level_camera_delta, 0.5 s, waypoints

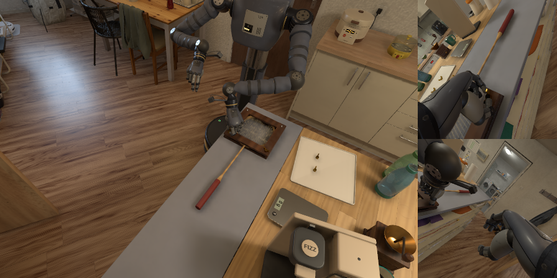R -13 804 1030, -8 93 -37, -21 -38 -90, 42, tips 15 18 124, 24 75 126, 6 75 126, -10 40 66, -22 39 59. L 171 931 838, 0 100 0, -33 0 95, 6, tips 18 -32 107, 18 -62 108, 6 -44 74, -10 -40 66, -21 -39 59. Base. Camera 967, 5 76 64, 100 -7 0

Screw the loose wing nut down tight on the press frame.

R500500500500500500500t500500500i500501500r500500500l500500500 L500501498501629500499t498500499i500500500m500501499r500501499l500500500 B500500500
